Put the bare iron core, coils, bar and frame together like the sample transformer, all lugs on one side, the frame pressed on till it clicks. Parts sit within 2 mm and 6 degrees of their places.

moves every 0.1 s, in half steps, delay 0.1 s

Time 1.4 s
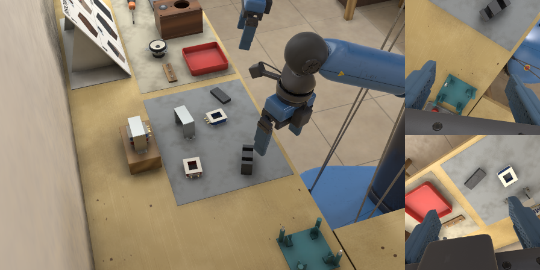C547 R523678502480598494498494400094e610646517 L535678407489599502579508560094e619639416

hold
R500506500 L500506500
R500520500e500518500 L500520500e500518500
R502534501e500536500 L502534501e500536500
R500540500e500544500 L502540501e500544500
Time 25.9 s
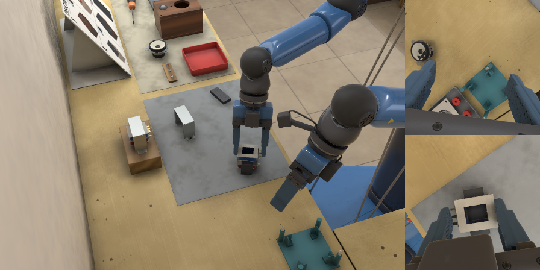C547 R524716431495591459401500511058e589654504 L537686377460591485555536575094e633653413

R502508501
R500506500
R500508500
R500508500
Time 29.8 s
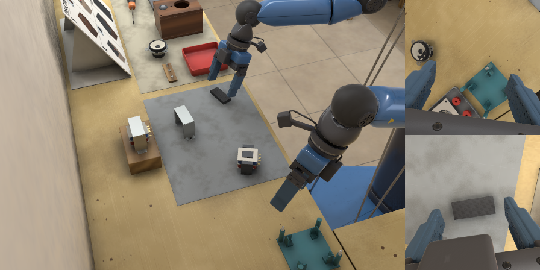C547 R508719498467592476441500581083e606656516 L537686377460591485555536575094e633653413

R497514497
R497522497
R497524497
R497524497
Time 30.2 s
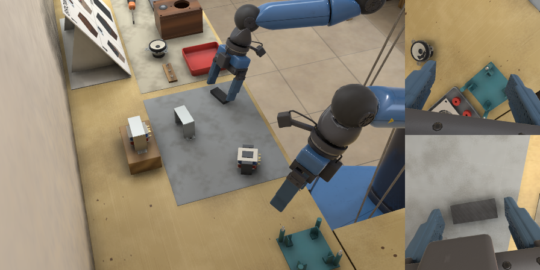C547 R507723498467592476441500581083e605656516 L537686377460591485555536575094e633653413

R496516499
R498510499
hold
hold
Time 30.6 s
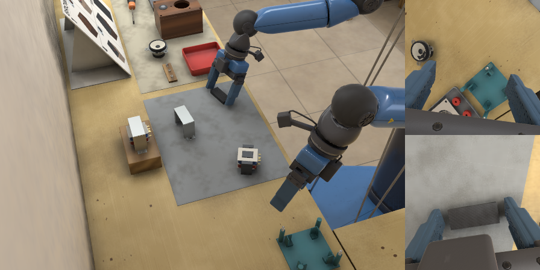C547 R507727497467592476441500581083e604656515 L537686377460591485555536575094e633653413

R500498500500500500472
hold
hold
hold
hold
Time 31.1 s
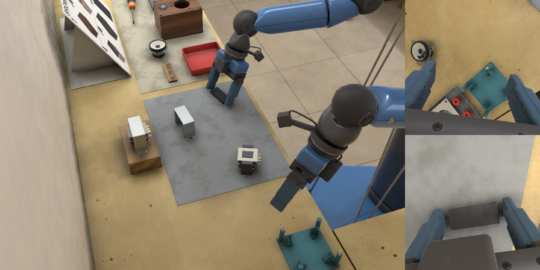C547 R507726497467592476441500581072e604656515 L537686377460591485555536575094e633653413

hold
hold
R500490500
R501478498
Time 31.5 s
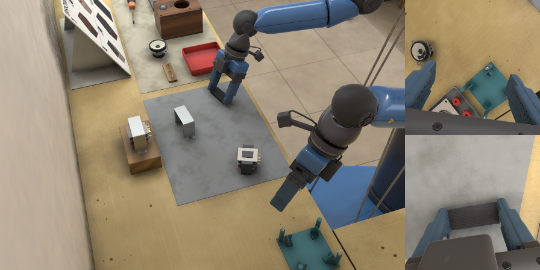C547 R507726497467592476441500581065e604656515 L537686377460591485555536575094e633653413

R503460488500504500500
R508448473500510500500
R513454448500516500500
R516468425500524500500
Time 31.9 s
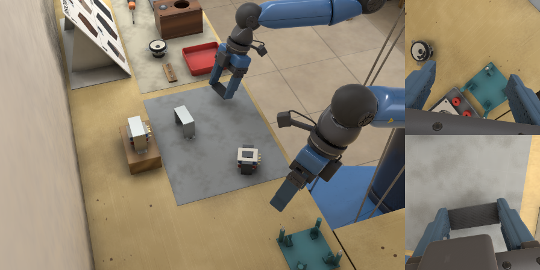C547 R508718493466592479446500584065e606656516 L537686378460591485555536575094e633653413

R521480408498530499500
R521490400498532499500
R522494396498532499500
R522494396498534499500
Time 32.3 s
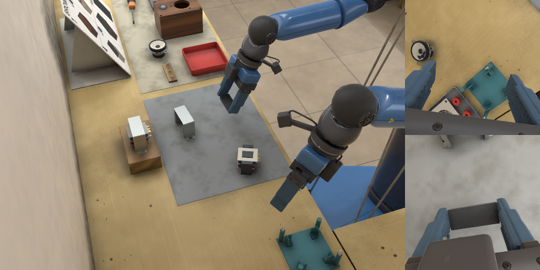C547 R512714472462592487466499594065e606656517 L537686377460591485555536575094e633653413

R522492396498534499500
R524492397498534499500
R524492399498532499500
R522494402499532498500
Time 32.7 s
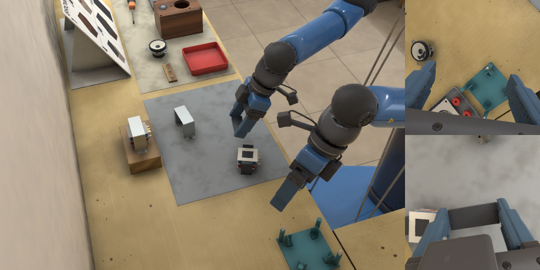C547 R517713450460592497492500600065e598656511 L537686378460591485555536575094e633653413

R518494416501528498500
R515496436500520500500
R509504463498512499500
R505510485498506499500
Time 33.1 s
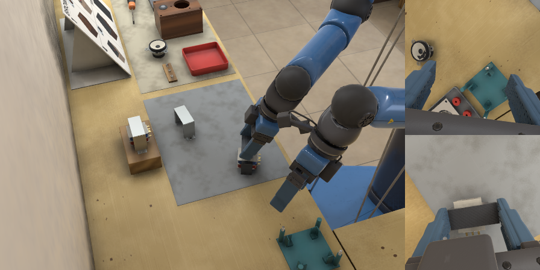C547 R521712433460592504510500599065e590653497 L537686377460591485555536575094e633653413

R503508497
hold
hold
hold
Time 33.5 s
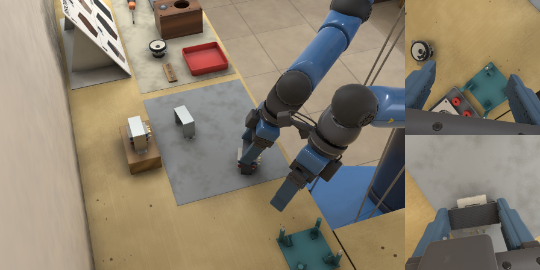C547 R522714432461592504512500599065e589653495 L537686378460591485555536575094e633653413

hold
R500502500
R500504500
R500504500
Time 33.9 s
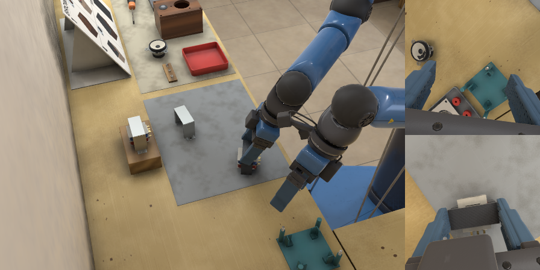C547 R521714432461592505512500599065e589653495 L537686377460591485555536575094e633653413

R500504500
R500504500
R500502500
hold
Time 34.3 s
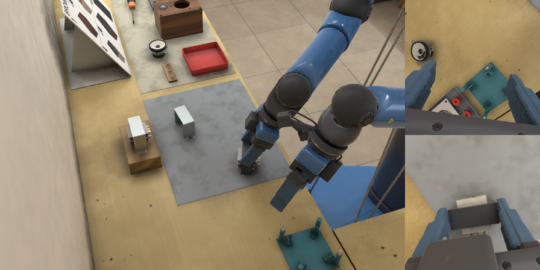C547 R521715432461592505512500599065e589652495 L537686377460591485555536575094e633653413

R502500501
hold
hold
R500502500500500500522
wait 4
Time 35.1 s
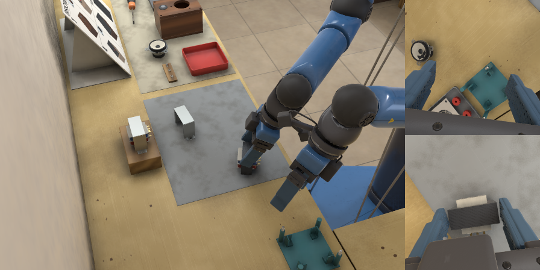C547 R521716432460592505512500599078e589652495 L537686377460591485555536575094e633653413

R500498500
R502496501
R502488501
R502480501
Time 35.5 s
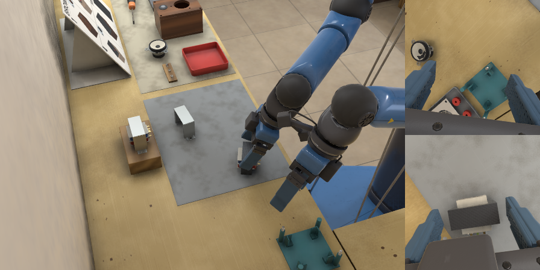C547 R521716432460592505512500599087e589653495 L537686377460591485555536575094e633653413

R495468509499496502500
R484464520498490501500
R460472538496482499500
R439484553499476498500
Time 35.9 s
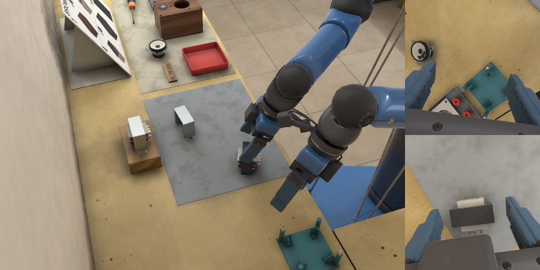C547 R520709434460591502508501600087e590653498 L537686377460591486555536575094e633653413

R428490560500472494500
R423492565501472488500
R420492566505472483500
R421492564509470476500
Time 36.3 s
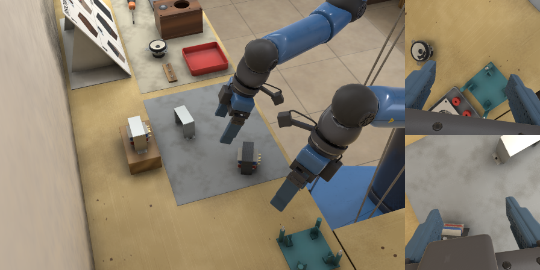C547 R505707446465594494488502599087e586653502 L537685378460591485555536575094e633653413

R421492562513470470500
R426494560513474469500
R441502551511478470500
R458512538509484476500
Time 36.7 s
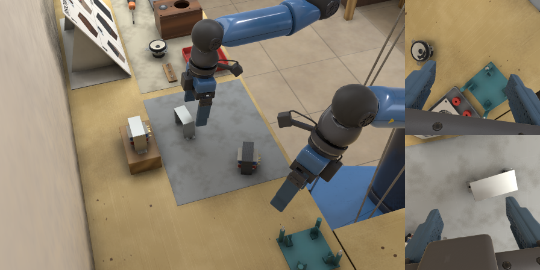C547 R486705462490599497465500594087e561644497 L537686377460591485555536575094e633653413

R477518520506492487500
R493516508502496494500
R499508502
hold
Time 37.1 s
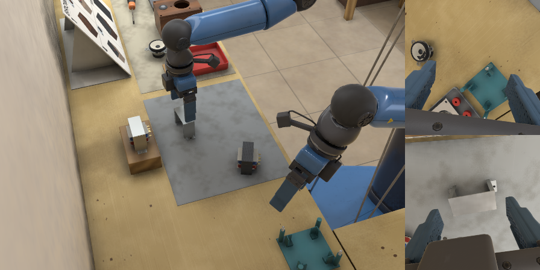C547 R481709466500600500459500591087e555640496 L537686377460591485555536575094e633653413

hold
hold
R500508500
R500514500
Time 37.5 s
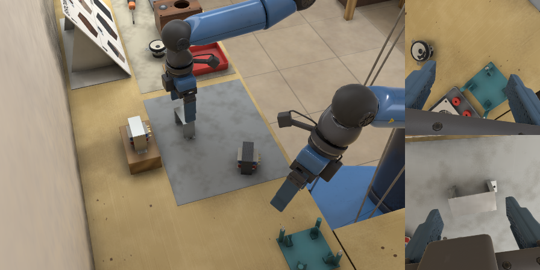C547 R481709466500600500459500591087e555640496 L537686377460591485555536575094e633653413

R500524500
R502532501
R502536501
R500534500
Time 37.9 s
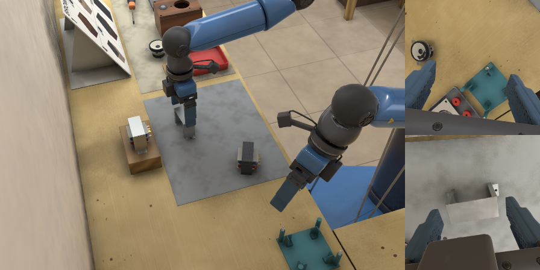C547 R482715466500600500459500591087e554639495 L537686377460591485555536575094e633653413

R500526500
R500514500
R500506500
hold
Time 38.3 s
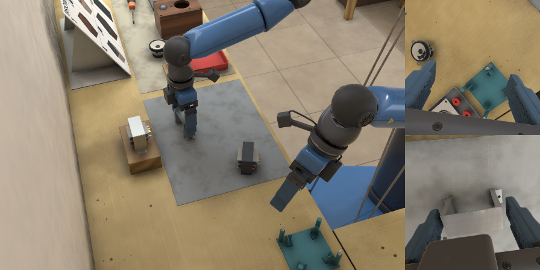C547 R482720466500600500459500591087e552638495 L537686377460591485555536575094e633653413

hold
R502498501502500501472
hold
hold
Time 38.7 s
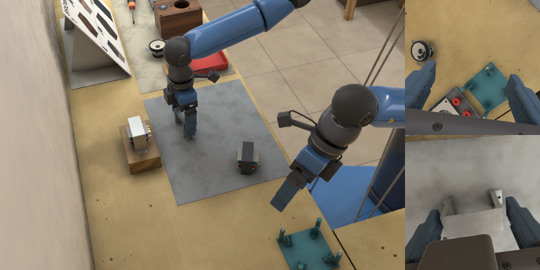C547 R482721466500600500459500591087e552638495 L537686377460591485555536575094e633653413

R500500500
hold
hold
R500500500
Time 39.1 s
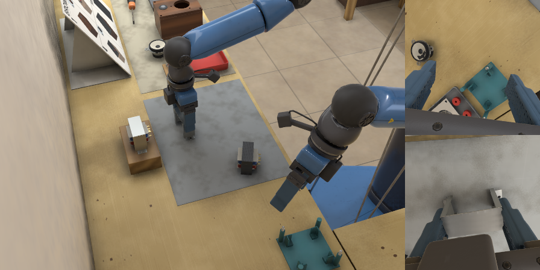C547 R482720466500600501459500591069e552638494 L537686377460591485555536575094e633653413

R500490500
R500478500
R508456494500502500500
R519440487500506500500
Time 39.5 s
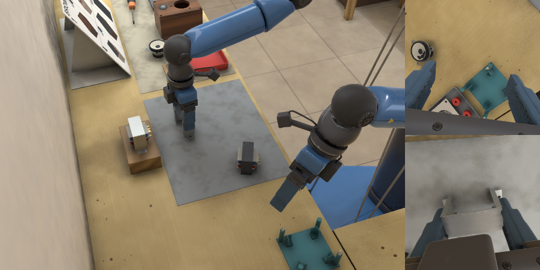C547 R481718466500600501459500591069e553638495 L537686377460591485555536575094e633653413

R536440471500514500500
R555452456500520500500
R569470443500526500500
R577486435498530499500
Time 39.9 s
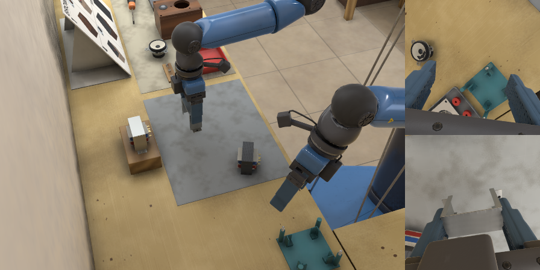C547 R489706460499600500468499595069e561643495 L537686378460591485555536575094e633653413

R581492430499530498500
R581494430501530498500
R580494434500530500500
R579496438498530499500
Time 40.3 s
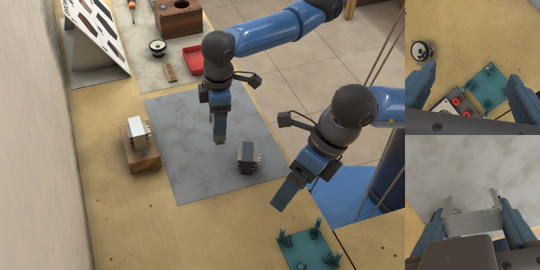C547 R506704445500600501490499600069e571647492 L537686377460591485555536575094e633653413

R566496446498524499500
R550498456500518500500
R531506474501512498500
R514512489
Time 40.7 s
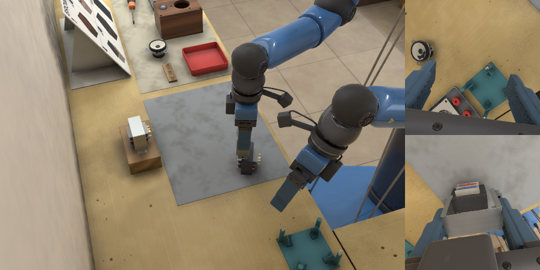C547 R521703433499600500509500600069e577648490 L537686377460591485555536575094e633653413

R503508497498502499500
hold
hold
hold
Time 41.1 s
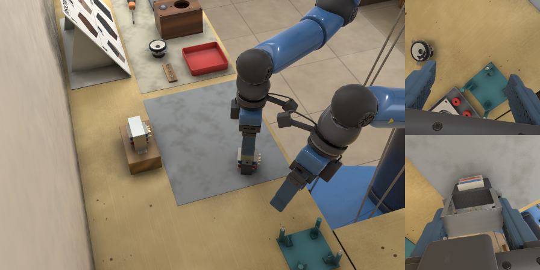C547 R523705431500600500512500599069e578649489 L537686377460591485555536575094e633653413

hold
R500500500
R500502500
R500504500
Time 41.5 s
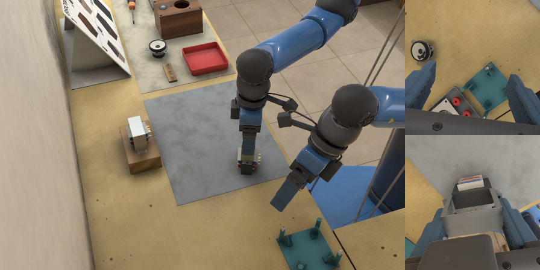C547 R523705431500600500512500599069e578649489 L537686377460591485555536575094e633653413

R500506500
R502506501
R502506501
R500508500
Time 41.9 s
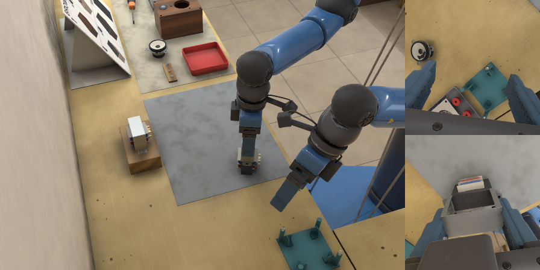C547 R523707431500600500512500599069e578649489 L537686377460591485555536575094e633653413

R500508500
R500508500
R502510501
R500510500
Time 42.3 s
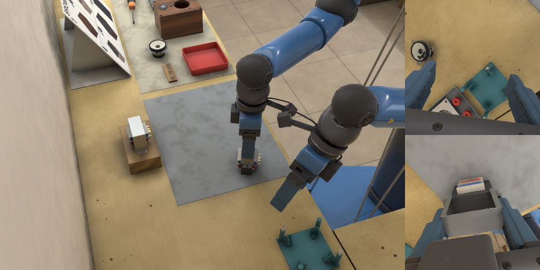C547 R523709431500600500512500599069e578649489 L537686377460591485555536575094e633653413

R500510500
R500510500
R500510500
R500510500
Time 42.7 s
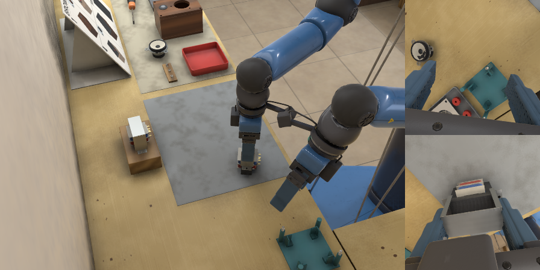C547 R523711432500600500512500599069e578648489 L537686378460591485555536575094e633653413

R500510500
R500510500
R500510500
R500510500
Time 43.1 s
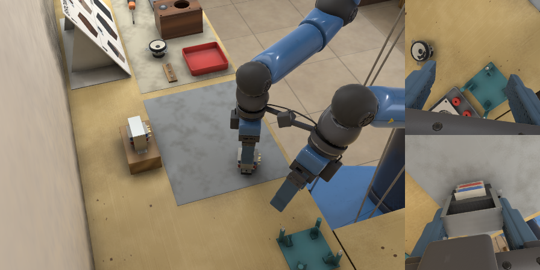C547 R523714432500600500512500599069e578648489 L537686377460591485555536575094e633653413

R500510500
R502510501
R502510501
R500510500
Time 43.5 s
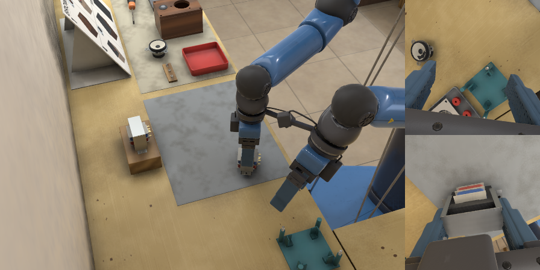C547 R523717432500600500512500599069e578648489 L537686377460591485555536575094e633653413

R500510500
R500510500
R500510500
R500510500
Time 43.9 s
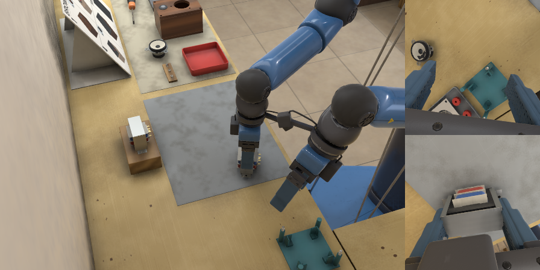C547 R523719432500600500512500599069e577648489 L537686377460591485555536575094e633653413

R500510500
R500510500
hold
R500506500
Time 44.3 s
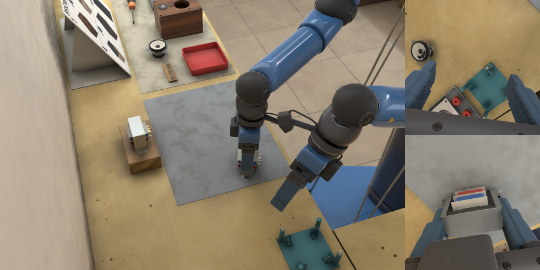C547 R523720432500600500512500599069e577648489 L537685378460591485555536575094e633653413

hold
hold
R500502500
R500498500
R500496500
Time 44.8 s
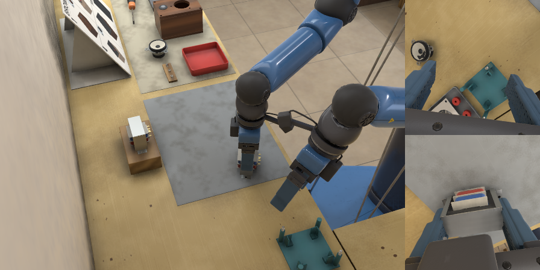C547 R523720432500600500512500599069e577648489 L537686378460591485555536575094e633653413

R500494500
hold
hold
R500496500
R500500500499500502518
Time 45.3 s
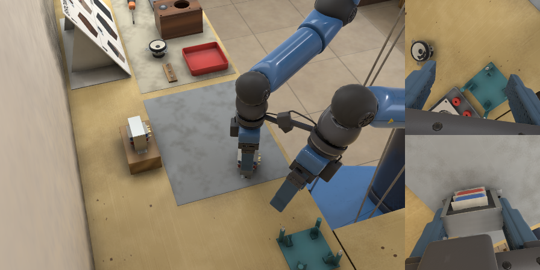C547 R523720432500600500512500599069e577648489 L537686377460591485555536575094e633653413

hold
hold
hold
hold
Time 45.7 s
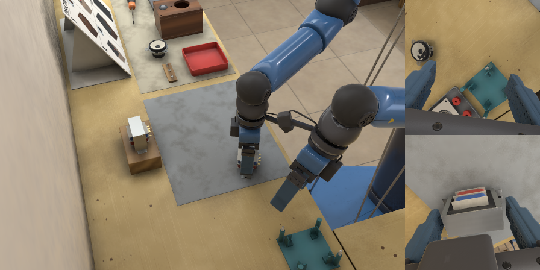C547 R523720432499600500512500599087e577648489 L537686377460591485555536575094e633653413

hold
R502498501
R502490501
R502478501
R503454503496500505500
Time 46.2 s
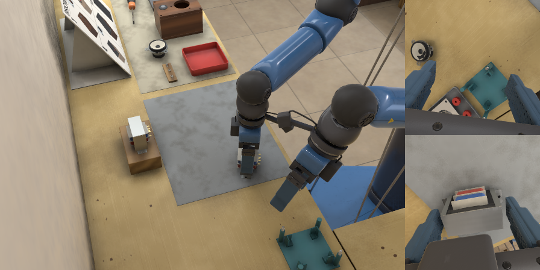C547 R523720432499600500512500599087e578648489 L537686377460591485555536575094e633653413

R505434506489500509500
R511426512480500517500
R516424515473500528500
R518432518470500531500
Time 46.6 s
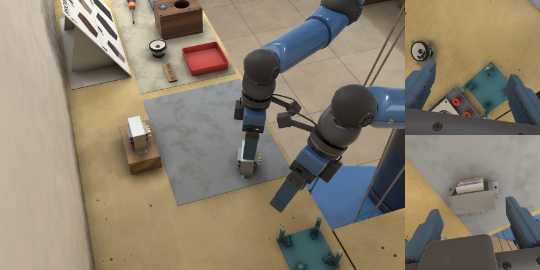C547 R524707433492599491511510599087e584652496 L537686377460591486555536575094e633653413

R516446517471500527500
R511464512478500519500
R505478506488500511500
R501492502494500507500
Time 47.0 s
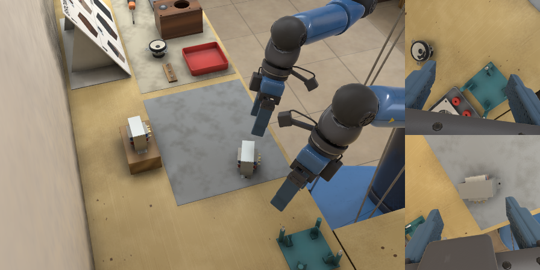C547 R528694437472592471507532594087e598656511 L537685378460591485555536575094e633653413

R500500500
hold
R500498500
hold
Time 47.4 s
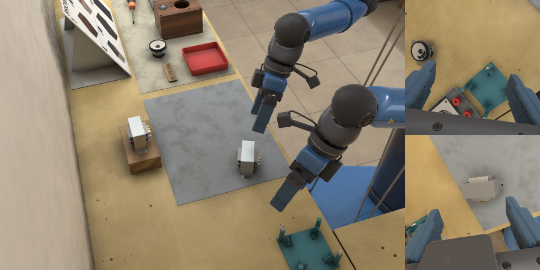C547 R528694436471590469507534594087e599656512 L537686377460591485555536575094e633653413

hold
hold
hold
hold
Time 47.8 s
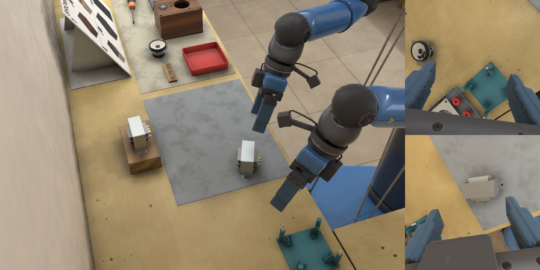C547 R528693437471590469507534594087e599656512 L537686377460591485555536575094e633653413

hold
hold
hold
hold
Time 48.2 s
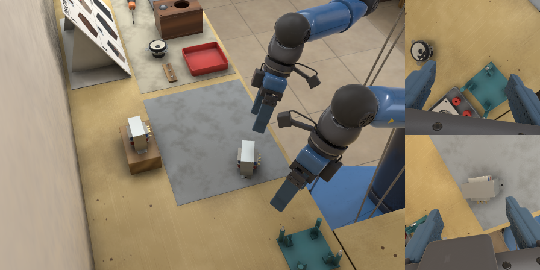C547 R528693437471590469507534594087e599656512 L537686377460591485555536575094e633653413

hold
hold
hold
hold
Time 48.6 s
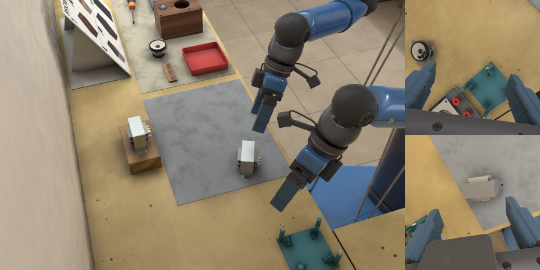C547 R528693437471590469507534594087e599656512 L537686377460591485555536575094e633653413

done
